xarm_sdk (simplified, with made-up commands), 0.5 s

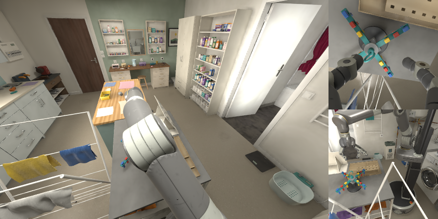R 528 405 1169, -1 -2 -100, -81 -58 2, 69, tips 0 -48 176, 30 125 157, 0 45 178, -30 124 157. Base. Camera 26 170 1739, 80 12 -58, 14 -99 0
arm.set_servo_cartesian([528.1, 405.3, 1168.7, 178.9, -0.3, -54.4])
arm.set_gripper_position(386)
arm.move_thumb(0.0, -47.5, 175.5)
arm.move_index(30.3, 124.5, 156.9)
arm.move_middle(0.0, 44.9, 178.2)
arm.move_ring(-30.3, 124.3, 157.2)
base.move(0.0, 0.0, 0.0)

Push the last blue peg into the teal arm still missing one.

arm.set_servo_cartesian([594.3, 347.4, 1184.4, 179.9, -0.1, -65.2])
arm.set_gripper_position(388)
arm.move_thumb(0.0, -47.9, 175.5)
arm.move_index(30.3, 124.1, 157.4)
arm.move_middle(0.0, 45.1, 178.1)
arm.move_ring(-30.3, 124.3, 157.6)
base.move(-0.1, 0.0, 0.0)
